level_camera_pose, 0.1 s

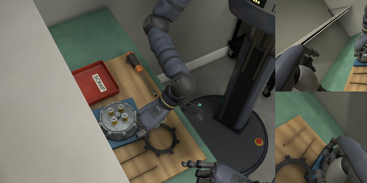R 37 1018 540, -12 99 8, -81 -5 -59, 20, tips 16 23 106, 17 72 107, 6 43 74, -10 40 66, -21 39 59. L 163 852 321, -56 79 26, 71 62 -33, 71, tips 15 12 123, 15 -106 124, 7 -43 74, -10 -40 66, -21 -39 60. Base. Camera 1117, 0 82 57, 100 0 0
R509754385488599508419495441020t500500500i500500500m500500500r500500500l500500500 L541713330444579526571562467071t500500500i500500500m500500500r500500500l500500500 B500500500

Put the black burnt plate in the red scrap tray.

R510756380487599508420494440020
